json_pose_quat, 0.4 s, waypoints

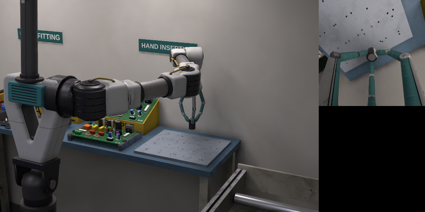R 751 -251 896, 1 1 -100, 87 49 1, 24, tips 0 -19 198, 16 9 199, -16 9 199. Base. Camera -1133 -1052 1604, 85 43 -30, 46 -89 0
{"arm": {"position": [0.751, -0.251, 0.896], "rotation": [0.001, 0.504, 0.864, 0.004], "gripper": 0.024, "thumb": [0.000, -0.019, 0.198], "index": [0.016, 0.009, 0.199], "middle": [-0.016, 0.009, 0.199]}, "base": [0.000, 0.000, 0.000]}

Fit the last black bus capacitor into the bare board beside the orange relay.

{"arm": {"position": [0.724, -0.143, 0.945], "rotation": [0.000, 0.504, 0.864, 0.004], "gripper": 0.009, "thumb": [0.000, -0.002, 0.193], "index": [-0.008, -0.005, 0.189], "middle": [0.007, -0.003, 0.189]}}
